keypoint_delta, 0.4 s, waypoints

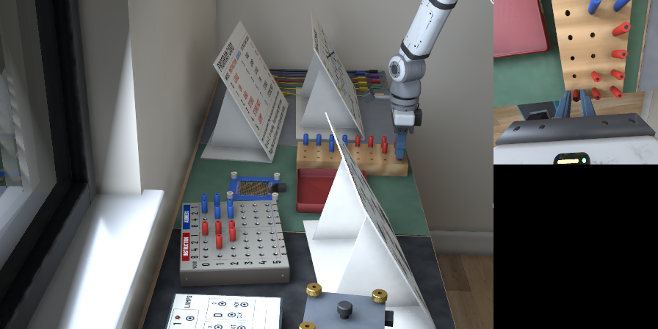R 382 821 1802, 0 100 0, 10 0 99, 18. Base. Camera 880, 0 43 90, 100 0 0

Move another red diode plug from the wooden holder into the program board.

R500500500502500518498501483
